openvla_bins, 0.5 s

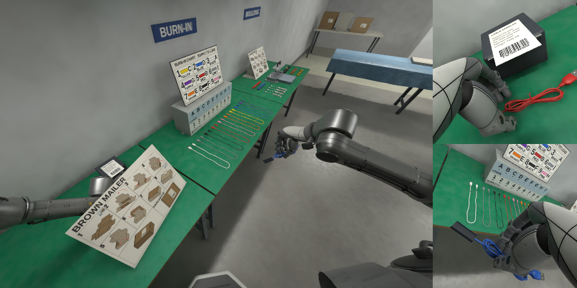R 266 31 635, 0 70 71, -46 -63 63, 10, tips 15 31 135, 25 60 135, 7 54 136, -11 53 131. L -542 249 860, 11 60 79, 87 33 -37, 33, tips 14 -26 134, 25 -76 136, 6 -75 135, -12 -76 131. Base. Head -8 45. Camera 1603, 0 -71 -71

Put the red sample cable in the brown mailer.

128 128 128 128 128 128 0 128 128 128 128 128 128 128 128 128 128 128 128 130 124 131 128 128 128 38 129 123 128 128 134 128 128 134 127 128 134 128 128 128 128 128 128
